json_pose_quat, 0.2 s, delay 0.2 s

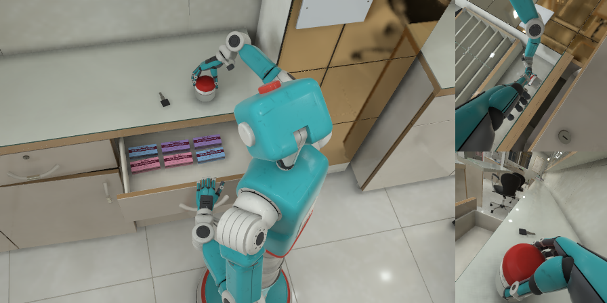R 401 -262 258, -18 44 -88, 89 44 4, 56, tips 10 -3 82, 14 62 83, 3 63 83, -9 59 80, -18 58 72. L 213 -10 183, 38 -61 -70, -33 62 -72, 0, tips 42 -63 53, 15 -53 69, 3 -55 73, -9 -51 70, -21 -45 60. Camera -60 469 1368, 22 -45 -87, -84 -54 7
{"right": {"position": [0.401, -0.262, 0.258], "rotation": [0.196, -0.507, -0.827, -0.145], "gripper": 0.056, "thumb": [0.010, -0.003, 0.082], "index": [0.014, 0.062, 0.083], "middle": [0.003, 0.063, 0.083], "ring": [-0.009, 0.059, 0.080], "little": [-0.018, 0.058, 0.072]}, "left": {"position": [0.213, -0.010, 0.183], "rotation": [0.118, -0.233, 0.891, -0.371], "gripper": 0.000, "thumb": [0.042, -0.063, 0.053], "index": [0.015, -0.053, 0.069], "middle": [0.003, -0.055, 0.073], "ring": [-0.009, -0.051, 0.070], "little": [-0.021, -0.045, 0.060]}}

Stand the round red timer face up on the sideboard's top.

{"right": {"position": [0.403, -0.259, 0.252], "rotation": [0.195, -0.507, -0.827, -0.145], "gripper": 0.041, "thumb": [0.010, 0.021, 0.084], "index": [0.013, 0.047, 0.083], "middle": [0.003, 0.055, 0.083], "ring": [-0.008, 0.055, 0.080]}, "left": {"ring": [-0.009, -0.052, 0.070]}}
